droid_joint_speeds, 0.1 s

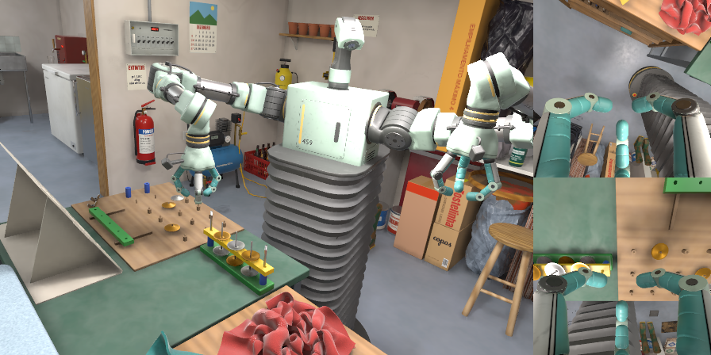R joints 105 40 -104 112 -112 98 -7, 458 -182 969, 1 0 -100, -69 -73 0, 44, tips 0 -31 133, 26 15 133, -26 15 133. L joints 149 78 -120 118 -121 140 -64, 324 420 1119, 0 0 -100, 64 -77 0, 31, tips 0 23 132, 20 -12 133, -20 -12 133. Torso joints 350. Base. Camera 1163 464 1410, -80 -49 -36, -54 84 8

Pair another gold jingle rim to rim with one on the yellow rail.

[-0.20, 0.39, -0.18, 0.02, -0.19, -0.23, -0.24, 0.72, 0.000, 0.000, 0.000, 0.000, 0.000, 0.000, 0.000, 0.000, 0.000, 0.00, 0.00, 0.00, 0.00, 0.00, -0.01, 0.00, 0.78, 0.000, 0.000, 0.000, 0.000, 0.000, 0.000, 0.000, 0.000, 0.000, 0.000, 0.000, 0.000, 0.00]
